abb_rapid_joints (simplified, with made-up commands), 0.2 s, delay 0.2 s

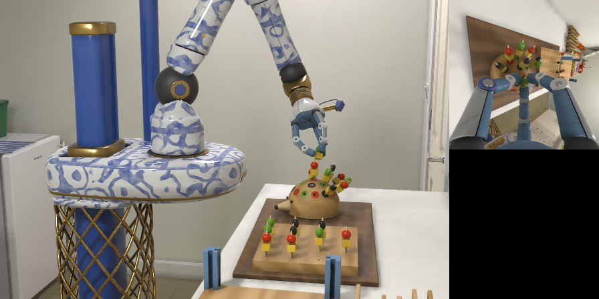R joints -26 21 7 134 114 -55 16, 422 14 156, 34 -64 -69, -43 -76 49, 14, tips 0 -15 146, 12 7 146, -13 8 146. Torso joints 571. Base. Camera 558 -1656 503, -22 96 -20, 98 22 -1
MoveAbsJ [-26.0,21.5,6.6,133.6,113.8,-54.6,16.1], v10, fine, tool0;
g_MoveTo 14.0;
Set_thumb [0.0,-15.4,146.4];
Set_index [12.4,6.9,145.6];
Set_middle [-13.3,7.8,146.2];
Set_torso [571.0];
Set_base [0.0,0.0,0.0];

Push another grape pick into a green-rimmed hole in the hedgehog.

MoveAbsJ [-25.5,22.6,6.1,134.1,112.6,-53.2,17.5], v30, fine, tool0;
g_MoveTo 0.2;
Set_thumb [0.0,-9.4,143.6];
Set_index [10.1,5.2,144.5];
Set_middle [-7.5,2.1,142.6];
Set_base [-0.1,-0.1,0.0];
